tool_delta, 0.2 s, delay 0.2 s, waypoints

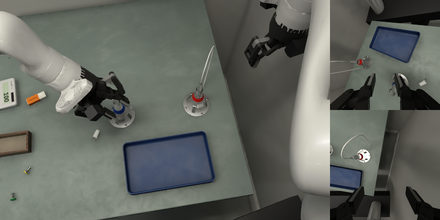R 239 603 377, 0 100 0, 94 0 34, 85. L -133 693 291, 55 83 -9, -75 43 -50, 42. Camera 886, -1 93 38, 100 1 0

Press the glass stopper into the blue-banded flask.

L499529487481491530500
